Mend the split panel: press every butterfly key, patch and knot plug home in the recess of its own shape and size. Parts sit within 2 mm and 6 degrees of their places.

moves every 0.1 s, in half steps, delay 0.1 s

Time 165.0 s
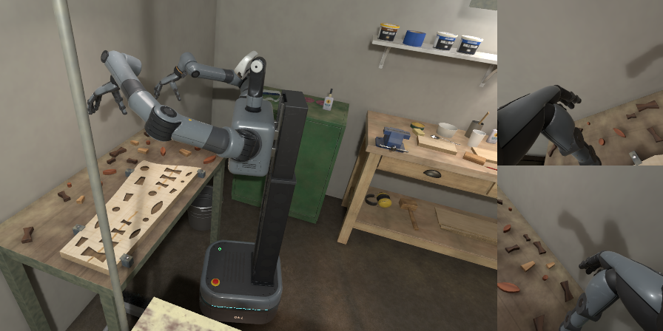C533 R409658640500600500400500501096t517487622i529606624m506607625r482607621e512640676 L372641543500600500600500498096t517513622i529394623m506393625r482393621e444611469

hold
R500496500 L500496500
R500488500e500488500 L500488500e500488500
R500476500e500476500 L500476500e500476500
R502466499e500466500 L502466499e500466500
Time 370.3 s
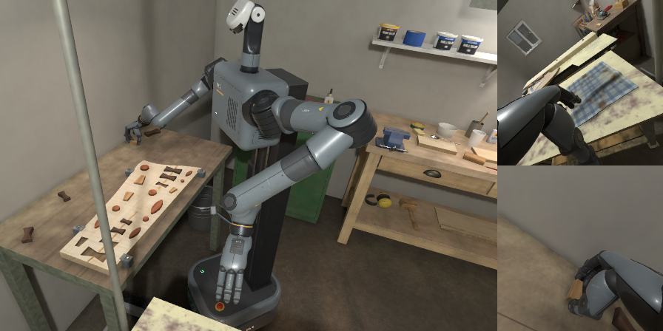C533 R365717620497600500408497538034t516520624i526573625m506568624r487541557e466627634 L504687389500600500514500599096t517513622i529394623m506393625r482393621e566572413

R498502500
Ri499492498r500502499
R500484500i499492498
R500454498500496500500t501510498i499491498m500499500
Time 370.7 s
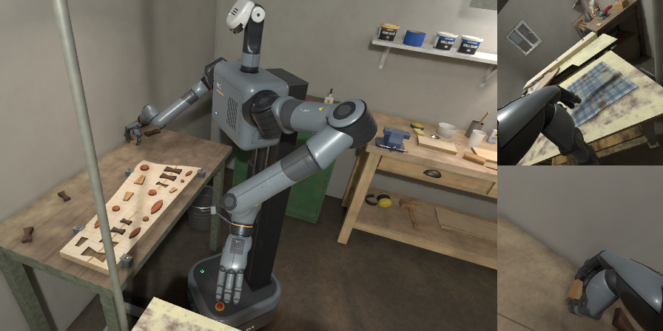C533 R365717620497600500408497538034t517520624i526573625m506568624r486543556e466627634 L504687389500600500514500599096t517513622i529394623m506393625r482393621e566572413

R501440478500488500500t501512498i499490498e497444520
R504446443500480500500i499489498m500498500e490452514
R505462415500476500500t502512498e486470507
R504482400500474500500
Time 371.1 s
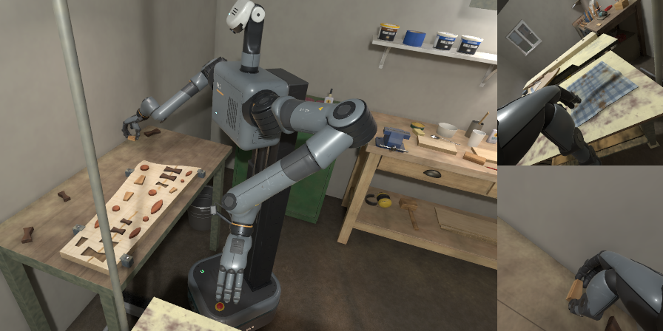C533 R366705612496600500404497528034t516520623i526573625m506567624r486543556e466618637 L504687389500600500514500599096t517513622i529394623m506393625r482393621e566572412

R504496394500474500500
R504500394500474500500t502511498i499491498m500500499
R506500394499474498500
R506500394498474500500t502510498e465514485
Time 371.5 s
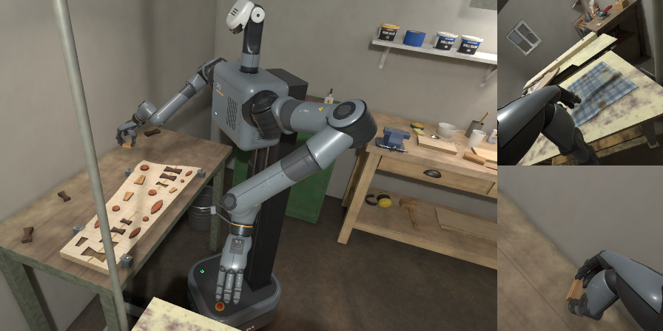C533 R367704588497600500400497508034t516520623i526573625m506567624r486543556e461619636 L504687389500600500513500599096t517513622i529394623m506393625r482393621e566572413

R506500394500472500500t502511498i499489498m500499500e462520480
R506500394500470500500t503512498e464524479
R506500394498470500500
R506498394498472500500
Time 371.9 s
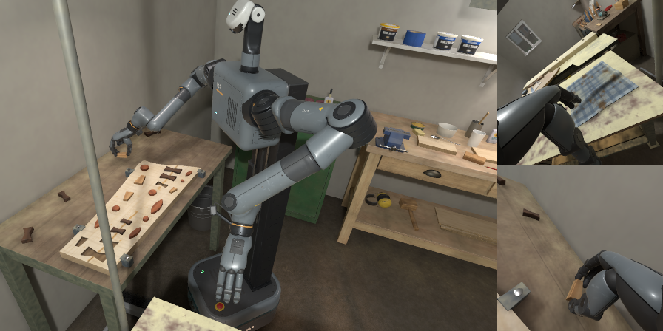C533 R368704565497600499401497486034t516520623i526573625m506568624r486543556e453624631 L504687389500600500514500599096t517513622i529394623m506393625r482393621e566572413

R506498394498472500500
R506498394500470500500
R506500394500468500500
R506500394498470500500
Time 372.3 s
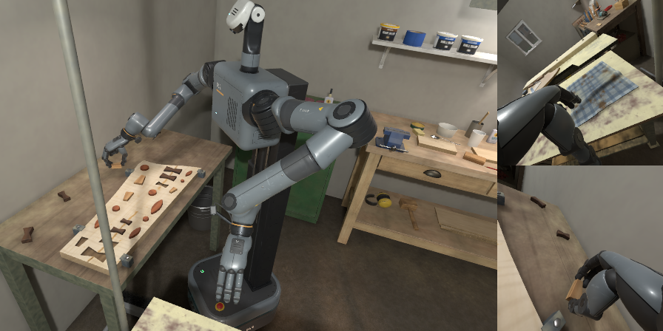C533 R370704541497600499406497465034t517520623i526573625m506567624r486543556e445631624 L504687389500600500514500599096t517513622i529394623m506393625r482393621e566572413

R505498396498470500500e454524451
R506498394500470500500e452520447
R506498394500470500500
R508500395500470500500
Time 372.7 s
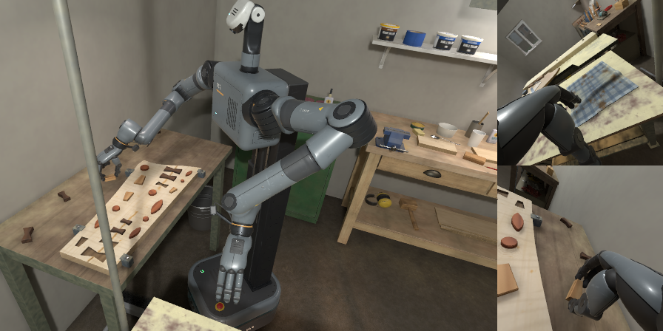C533 R371704518498600498417497444034t517520623i526573625m506567624r486543556e435637613 L504687389500600500513500599096t517513622i529394623m506393625r482393621e566572413

R505500396498470500500
R506498394498472500500
R505498396500472500500
R505498396500472500500
